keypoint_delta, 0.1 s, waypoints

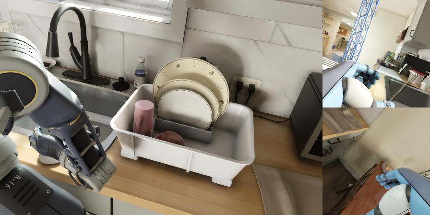R -84 290 147, 0 100 0, 96 0 -28, 81, tips 13 -10 103, 18 89 104, 3 90 105, -11 90 102. L -273 482 572, -36 21 91, 92 24 30, 46, tips 11 -10 104, 18 -69 106, 3 -69 105, -10 -69 103. Camera 598, 5 54 84, 100 -10 0

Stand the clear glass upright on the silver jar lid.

R500500500500500500500500500 L500509511473478497501498498t504459486i499525495m501513497r501507499
